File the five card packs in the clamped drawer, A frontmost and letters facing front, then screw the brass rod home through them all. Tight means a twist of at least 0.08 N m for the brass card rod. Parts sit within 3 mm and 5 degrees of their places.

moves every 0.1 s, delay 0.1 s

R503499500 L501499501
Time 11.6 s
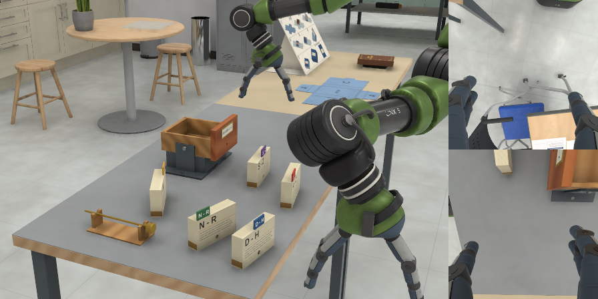C521 R527618675500600500405500530126t500425646i512574647m488574647e590532662 L547617433500600500595500470126t500575645i512426647m488426647e593559498

Lt500502499i500498499m500498499
Lt500510495i500490495m500490495
Lt500520488i500480489m500480489
Lt500524483i500476484m500476484
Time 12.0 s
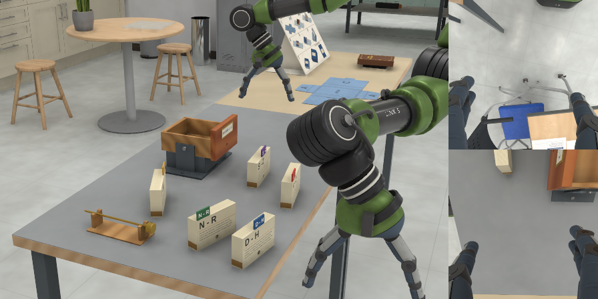C521 R527619675500600500405500530126t500425646i512574647m488574647e589531662 L547617433500600500595500470126t500584641i512417642m488417642e593558498

Lt500519486i500480486m500480486
Lt500511491
hold
hold
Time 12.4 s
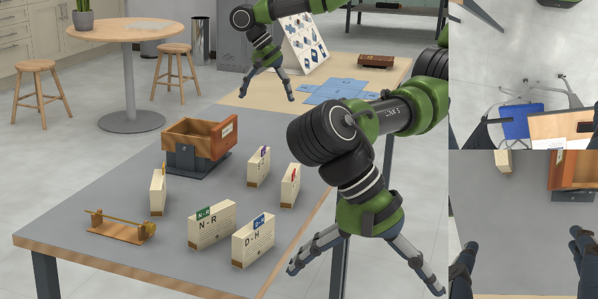C521 R527619675500600500405500530126t500425646i512574647m488574647e589531662 L547617433500600500595500470126t500603627i512398629m488398629e593558498

hold
Rt500498499i500503499m500503499
Rt500490495i500510495m500510495
Rt500480488i500520488m500520488
Rt500476483i500524484m500524484
Rt500481486i500520486m500520486
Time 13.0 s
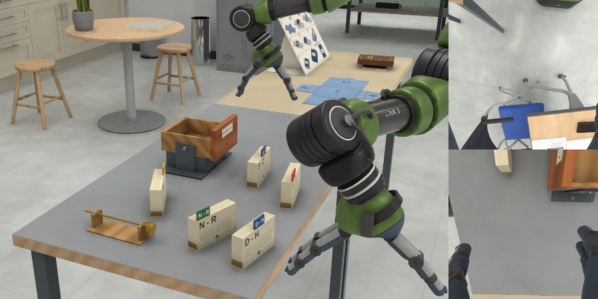C521 R527618675500600500405500530126t500408636i512590638m488590638e589531662 L547617433500600500595500470126t500603627i512398629m488398629e593558498

Rt500489491
hold
hold
R502498501500501501500t500501500i500499500m500499500 L502499502499499501500t500499500i500501500m500501500
R497499505503506504500t500510506i500490506m500490506 L502502507498496506500t500490507i500511506m500511506
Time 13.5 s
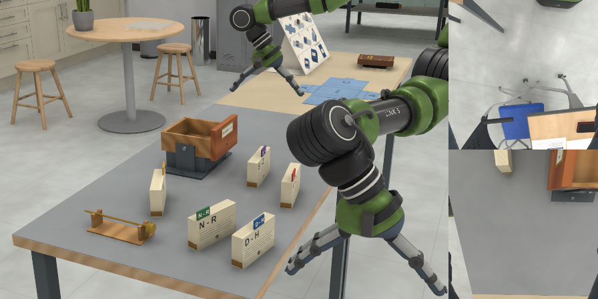C521 R527619675500600500405500530126t500397627i512602629m488602629e589531662 L547617433500600500595500470126t500603627i512398629m488398629e593558498

R492499509506512507500t500513509i500487508m500487508 L503505514496492512500t500487509i500513508m500513508
R489500512509517509500t500513509i500487508m500487508 L504506521494488517500t500487509i500513508m500513508
R489499512509519511500t500513509i500488508m500488508 L505505526494486519500t500489507i500512508m500512508
R493499508509521511500t500511508i500488508m500488508 L506503531494485520500t500488508i500512508m500512508
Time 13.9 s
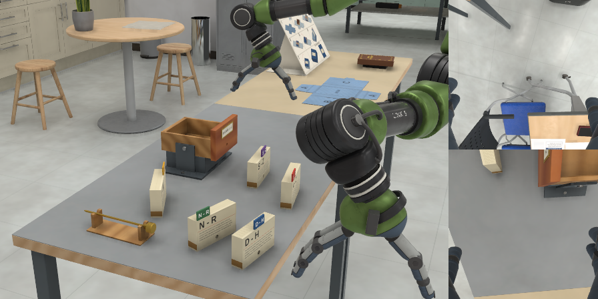C521 R524619677495600505408493539126t500409635i512590636m488590636e592535662 L547619436491600496597508476126t500591635i512409636m488409636e598563502

R497499504508521511500t500501501i500499501m500499501 L507502536496485520500t500498501i500501500m500501500
R504500496508522510500t500510504i500492504m500492504 L508501542497485520500t500491505i500506503m500506503
R512501489507522510500t500504502i500496503m500496503 L509501548499485519500t500497502i500503502m500503502
R523503479506522510500t500510505i500492504m500492504 L509501556502485519500t500498502i500502502m500502502
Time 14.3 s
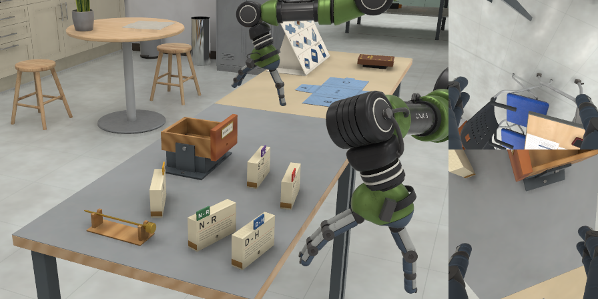C521 R522619679486598517421479557126t500418641i512582642m488582642e599545660 L548620446471595487596528491126t500583640i512417641m488417641e610572513

R534505471504522511500t500499500i500498501m500498501 L509503563505485518500t500499502i500502502m500502502
R544508463503522511500 L509504568507485516500t500498501
R551509458501522512500 L509506571509486513500t500485506i500511505m500511505
R554510457500521513500i500501500m500501500 L509508571511487510500t500499500i500502501m500502501
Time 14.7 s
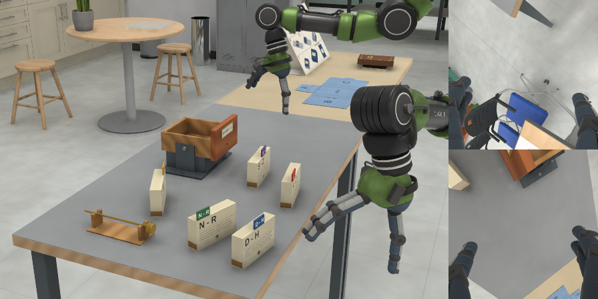C521 R530620672481595526439468573126t500423644i512576645m488576645e615561653 L550621464456588484589546507126t500580643i512421644m488421644e624577527

R554510456498521513500 L509510571513488508500
R552510458497521513500 L509510571515488506500
R550509459495521513500 L509510571516488505500
R546508461493520513500 L509509571518488503500
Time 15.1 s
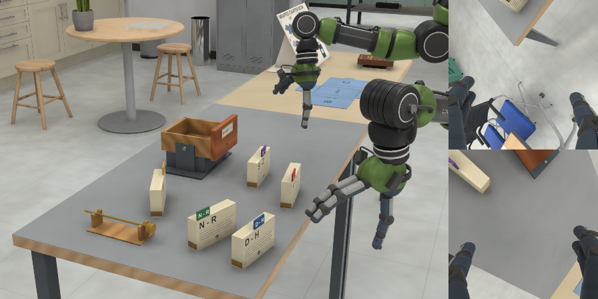C521 R546623658475592531463461584126t500422643i512578645m488578645e639574646 L552623487449585487581552526126t500577644i512423645m488423645e636579538

R544507463491520513500 L510509570519488501500
R541507465490520512500 L509508570520488499500
R540507465489520510500 L508507570520488497500
R539506465487520508500 L506506568520488495500
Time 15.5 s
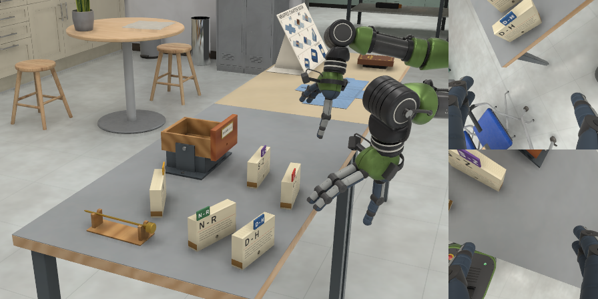C521 R560626646469590530488465593126t500422643i512578645m488578645e661578643 L554626509448586497575547546126t500578644i512423645m488423645e646578543

R540507465486519506500 L504506567521488493500
R540507464485519504500 L503506565521488491500
R541508464484519502500 L503507563520489489500
R541508464484518500500 L504507559519490488500
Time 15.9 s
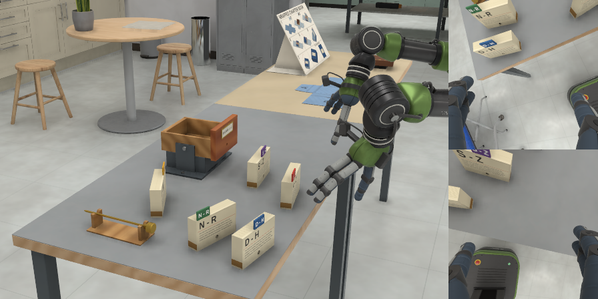C521 R572628635468592524510478597126t500422643i512578645m488578645e678578643 L556628530454588508570531564126t500578643i512423645m488423645e651577543

R540508466484516498500 L505507554517492487500
R536506471486513497500 L505506546514493488500
R529505477488510497500 L504504536511495490500
R519503485 L503503523
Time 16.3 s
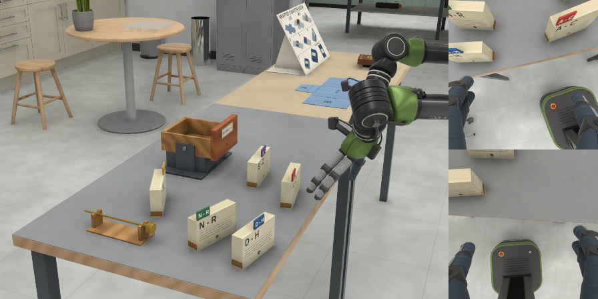C521 R585631624473595514528494596126t500421643i512578645m488578645e690576646 L557631548464591521565509575126t500578643i512423645m488423645e650577541

R510501492496503498500 L502501512504499497500
R504500497
hold
hold
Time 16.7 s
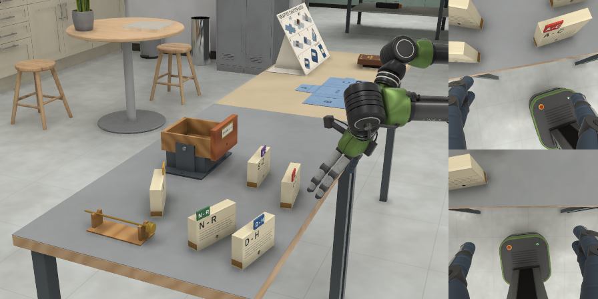C521 R589632620476597509533500594126t500421643i512578645m488578645e694575647 L558631554469592525564500577126t500578643i512423645m488423645e649577540

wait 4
R501499500 L501499500
hold
hold
B503502500
B510508502
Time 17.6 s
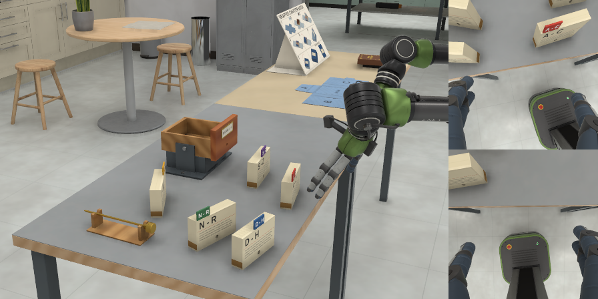C521 R589631620476597509533500594126t500421643i512578645m488578645e693575647 L558631554469592525564500577126t500578643i512423645m488423645e649577540

B522516504
R498501499500500500500 B533524506
B542531508
R494502498 B548536509
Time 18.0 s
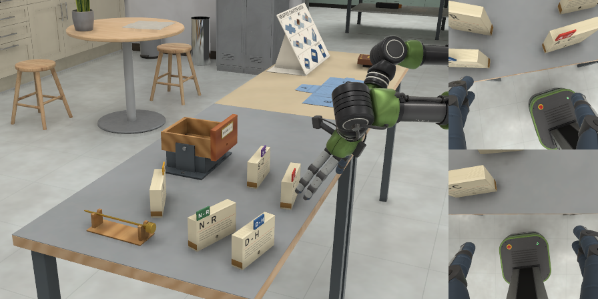C521 R579631616475596508532500595126t500421643i512578645m488578645e684575645 L548631549468591525563501578126t500578643i512423645m488423645e641577537

B552538509
B552538509
B548536509
B542531508
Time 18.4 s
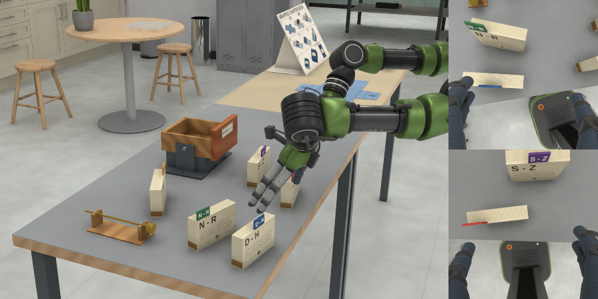C521 R548632602476597508529500596126t500421643i512578645m488578645e652575634 L520632535468592524561500580126t500578643i512423645m488423645e612577525

L504498500 B535525506
B525518505
B513510503
hold
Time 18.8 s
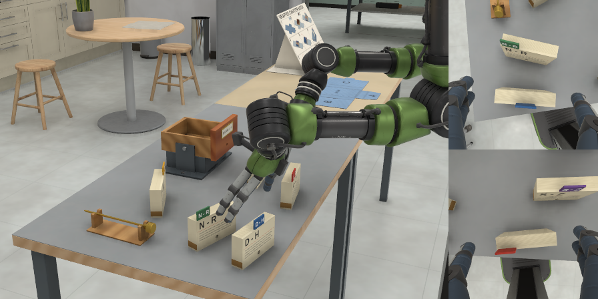C521 R535632596476597508528499596126t500421643i512578645m488578645e640575630 L508632529468592524559500580126t500578643i512423645m488423645e602577520

hold
hold
hold
hold
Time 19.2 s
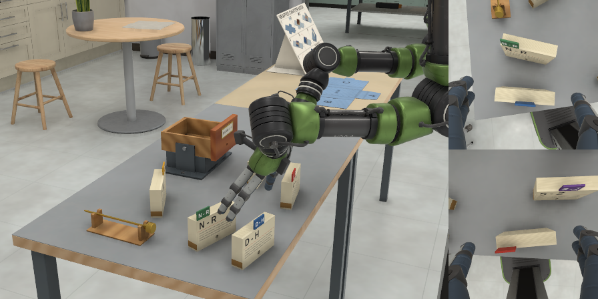C521 R537631597475597507528500596126t500421643i512578645m488578645e639575630 L509631529467591524559501581126t500578643i512423645m488423645e601577520

hold
hold
hold
hold
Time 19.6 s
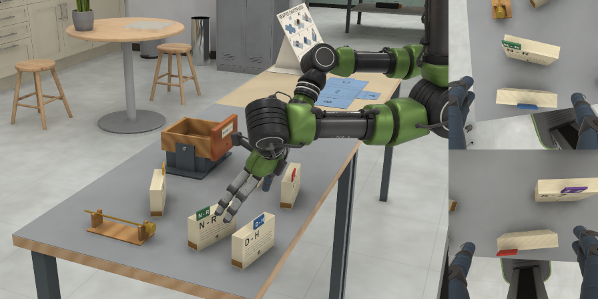C521 R535632596475597507528500596126t500421643i512578645m488578645e638575630 L508631529468592524559500580126t500578643i512423645m488423645e600577520

R503500501
R507507502
R511516503
R511527503
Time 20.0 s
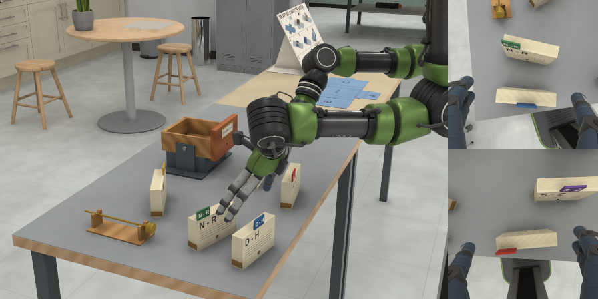C521 R537633597475597507528500596126t500421643i512578645m488578645e639575630 L508631529467592524559500580126t500578643i512423645m488423645e600577520

R508534502
R504535501
R502530500t500502501i500496502m500496502
R501522500t500509502i500488502m500488502
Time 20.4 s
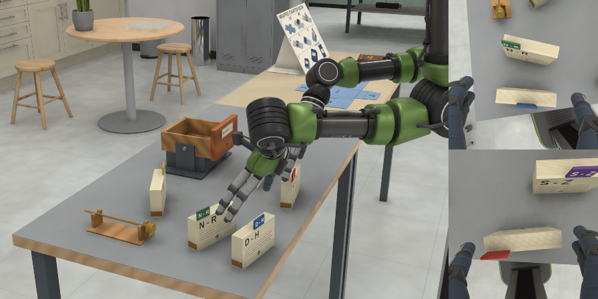C521 R539644597475597507528500596126t500422643i512577645m488577645e640574630 L508631529467592524559500580126t500578643i512423645m488423645e600577520

R501514500
R501508500t500508501i500494500m500494500
Rt500503501
Rt500509503i500494502m500494502
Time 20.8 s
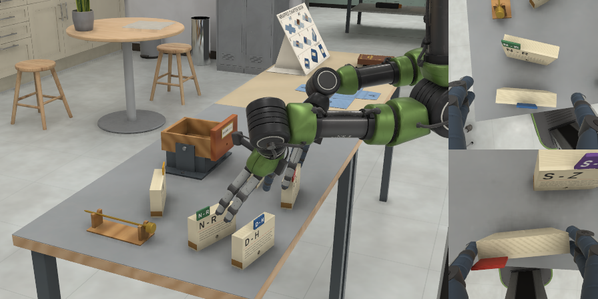C521 R539647597475597507528500596124t500428644i512569646m488569646e640575630 L508631529467592524559500580126t500578643i512423645m488423645e600577520

Rt500516505i500487504m500487504
R501501500t500521505i500483504m500482504
R501500500m500482504
R500492501t500520504i500482504m500481504
R499481503
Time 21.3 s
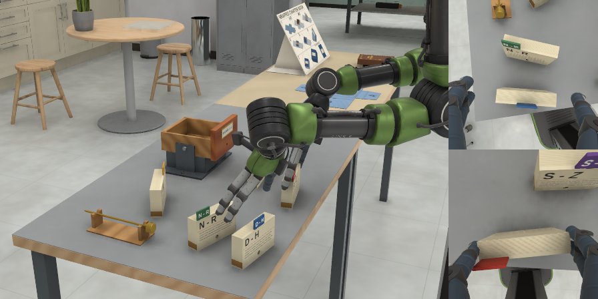C521 R539647597475597507528500596120t500431646i512568647m488568646e640575630 L508631529467592524559500580126t500578643i512423645m488423645e600577520

R492468509500501500500i500482503
R486458515500502500500
R478452524500503501500
R472450530
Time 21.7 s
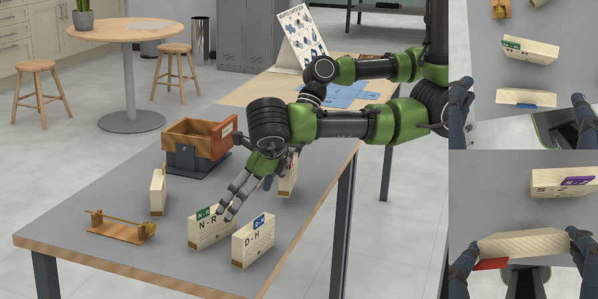C521 R536638600475597507529500596120t500431646i512567647m488568647e640575629 L508631529467592524559500580126t500578643i512423645m488423645e600577520

R468450535500503500500
R466450536500503500500
R465450537500503500500
R465450537500503500500
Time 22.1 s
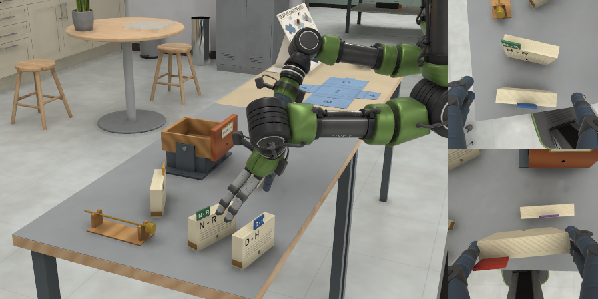C521 R526623610475597508532501595120t500431646i512567647m488568647e633577624 L508631529467592524559500580126t500578643i512423645m488423645e600577520

R464454539501503500500
R462460542501503500500
R458472546501504500500
R455484548500504500500
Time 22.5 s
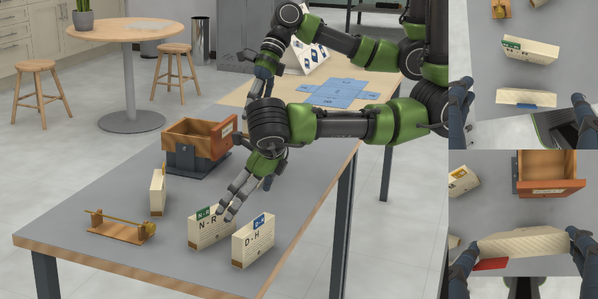C521 R514609623475597509535500594120t500431646i512567647m488568647e619578623 L508631529467592524559500580126t500578643i512423645m488423645e600577520

R454495550
R454501550500503500500
R457503547500503500500
R461503542
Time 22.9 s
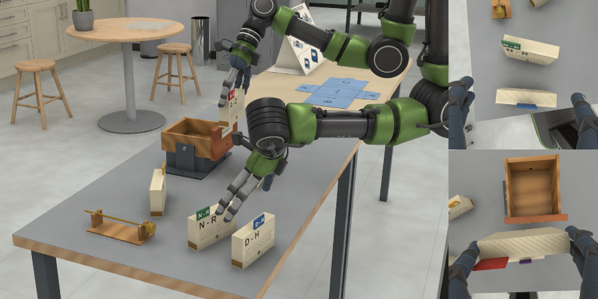C521 R497608640476597509538501592120t500431646i512567647m488568647e598577628 L508631529467592524559500580126t500578643i512423645m488423645e600577520

R468503535501502501500
R476502527501502501500
R485501517
hold
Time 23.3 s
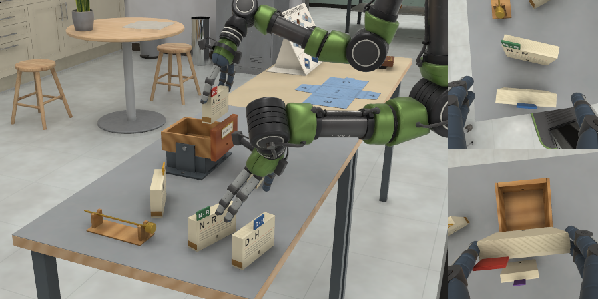C521 R488609650476597510540501591119t500431646i512567647m488568647e588575632 L508631529467592524559500580126t500578643i512423645m488423645e600577520

hold
hold
hold
R500506499500501499500 L507508500
R500515499500502498500 L512517500
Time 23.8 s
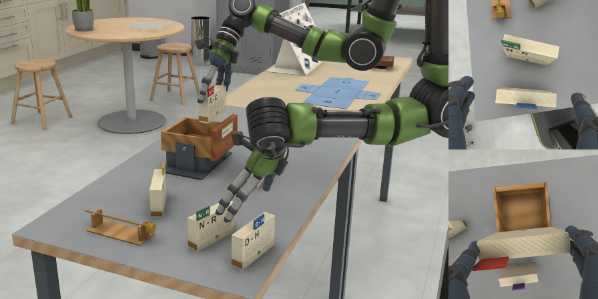C521 R488609650476596510541500591119t500431646i512567647m488568647e588574633 L508631529467592524559500580126t500578643i512423645m488423645e601577520

R500524499 L513528500
R500529500 L509534500
R501533500 L505535500
R501535499 L503531500t500497502i500503502m500503502
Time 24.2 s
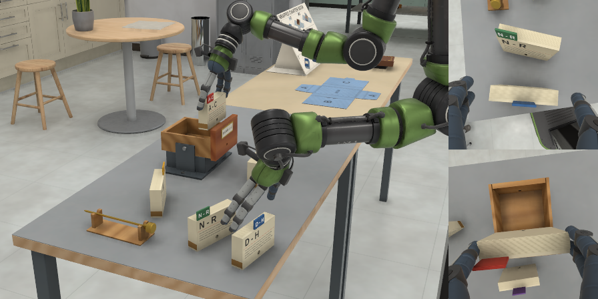C521 R487615650478597511542500591119t500431646i512567647m488568647e588575633 L511638529467592524559500580126t500578643i512423645m488423645e603577520

R502534499 L502522500t500489502i500511502m500511502
R502531499 L501514500t500489502i500511502m500511502
R502524500 L501507500t500494501i500506501m500506501
R502517500 L501504499t500499500i500500501
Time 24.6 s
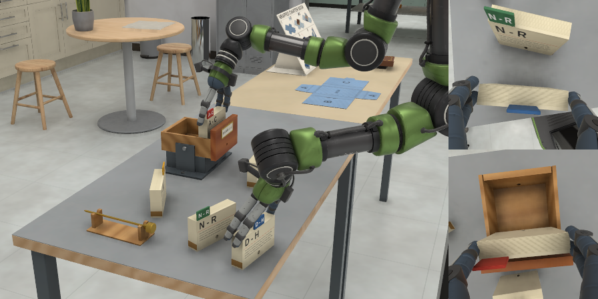C521 R487626650478597511542500591119t500431646i512567647m488568647e589575632 L512647529467592524559500580123t500571645i512431647m488431647e602577520

R501510500 Lt500492503i500506502m500506502
R501505499t500514503i500487503m500486503 Lt500484504i500513503m500513503
Rt500505501i500496501m500495501 Lt500478505i500517503m500517504
Rt500499500i500501500m500501500
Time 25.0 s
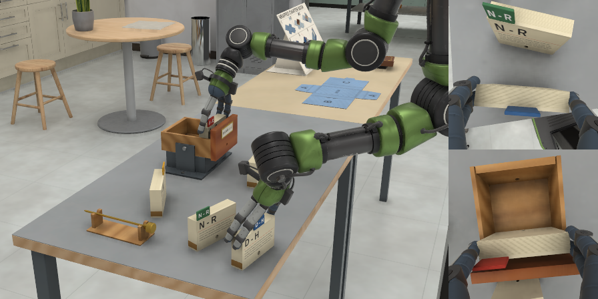C521 R487631650478597511542500591120t500431645i512567647m488568647e589575632 L512647529467592524559500580121t500570645i512432647m488431647e602577520

R501499500t500498500i500502500m500502500 Li500516503m500517504
Rt500498500i500503500m500503500 Lt500480504
Rt500497501i500504501m500504501
Rt500493498i500507498m500507498
